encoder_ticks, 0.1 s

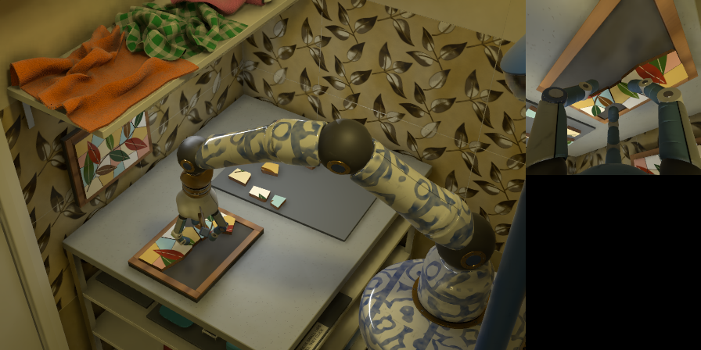R joints -38 41 -29 82 14 55 -8, 595 150 65, 13 -9 -99, 95 29 10, 49, tips 0 -33 147, 28 16 146, -28 16 147. Torso joints 441. Base. Camera -162 1028 1206, 42 -63 -65, -84 -55 -1
1618,2518,1718,2983,2210,2679,1956,49,0,-33,147,28,16,146,-28,16,147,441,0,0,2048

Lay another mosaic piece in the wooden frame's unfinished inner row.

1665,2447,1724,3092,2197,2639,1862,49,0,-32,147,28,16,146,-28,16,147,441,0,0,2048
